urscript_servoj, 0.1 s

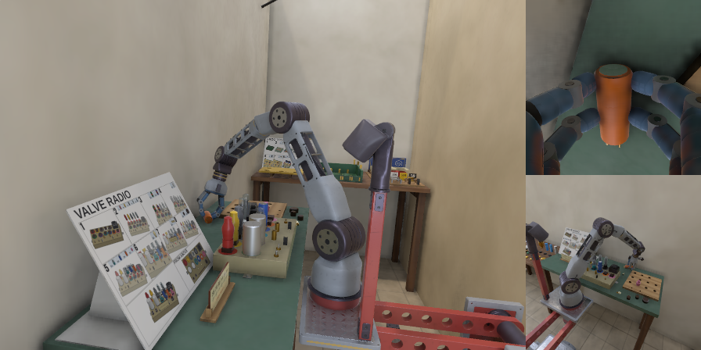R joints 36 27 96 23 55 104, 837 -279 9, 24 22 -95, -86 -42 -31, 27, tips 18 -21 146, 18 22 146, -18 21 146, -18 -20 146. Torso joints 217. Base. Camera 407 1028 426, 15 -97 -18, -99 -16 4
servoj([0.6312, 0.4760, 1.6723, 0.3948, 0.9667, 1.8212])
rq_move(201)
set_thumb([0.018, -0.021, 0.146])
set_index([0.018, 0.022, 0.146])
set_middle([-0.018, 0.021, 0.146])
set_ring([-0.018, -0.020, 0.146])
set_torso([0.217])
set_base([0.000, 0.000, 0.0000])

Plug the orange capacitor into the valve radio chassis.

rq_move(234)
set_thumb([0.018, 0.011, 0.129])
set_index([0.018, -0.022, 0.120])
set_middle([-0.018, -0.023, 0.119])
set_ring([-0.018, 0.023, 0.119])
